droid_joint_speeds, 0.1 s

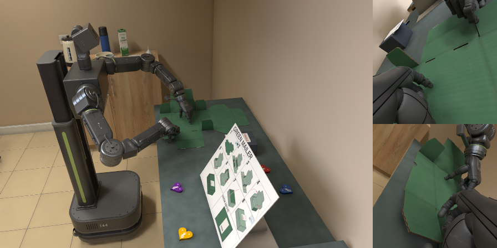R joints 36 59 -48 110 92 -52 -39, 457 -169 767, 6 17 -98, 33 93 18, 29, tips 14 12 90, 13 70 91, 5 37 63, -8 34 56, -18 33 50. L joints 85 27 -103 88 84 -37 3, 552 2 771, 1 0 -100, -50 87 -1, 61, tips 12 11 103, 13 -88 104, 5 -37 63, -8 -33 56, -18 -33 50. Torso joints 594. Base. Camera 405 -1462 1662, 9 84 -53, 99 -12 -3

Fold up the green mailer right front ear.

[0.04, -0.08, -0.04, 0.04, -0.12, -0.01, 0.14, 0.61, 0.000, 0.000, 0.000, 0.000, 0.000, 0.000, 0.000, 0.000, 0.000, 0.000, 0.000, 0.000, 0.000, 0.000, 0.000, -0.01, -0.01, 0.00, -0.02, 0.02, 0.00, -0.02, 0.43, 0.000, 0.000, 0.000, 0.000, 0.000, 0.000, 0.000, 0.000, 0.000, 0.000, 0.000, 0.000, 0.000, 0.000, 0.000, 0.000, 0.000, 0.000, 0.00]
